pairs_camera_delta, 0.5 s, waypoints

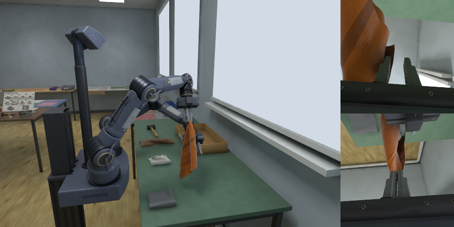R 101 35 1058, 10 95 -29, 98 -5 19, 2. L 144 210 1088, 17 69 -70, 98 -4 19, 24. Base. Camera 688, 0 -97 -25

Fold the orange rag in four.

R: position x=+0 y=+0 z=+0 rotation rx=-0.1 ry=+0.1 rz=+0.0 grip=-2 | L: position x=+4 y=+13 z=-17 rotation rx=+0.4 ry=-0.1 rz=-0.2 | base forward=+0 left=+0 turn_left=+0.0
